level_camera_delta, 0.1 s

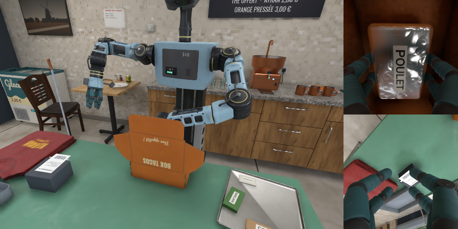R -380 317 801, -15 94 -32, 59 -17 -79, 28, tips 18 -22 131, 19 22 131, -19 22 131, -19 -22 131. L -34 545 644, 0 100 0, 29 0 96, 82, tips 19 48 131, 19 -50 132, -19 -50 131, -19 48 132. Base. Camera 1364, 1 41 91, 100 -2 0

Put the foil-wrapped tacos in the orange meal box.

R500500500500500500499t500499500i500500500m500500500r500499500 L501518500500500501485t500496500i500507501m500506500r500494500 B500500500
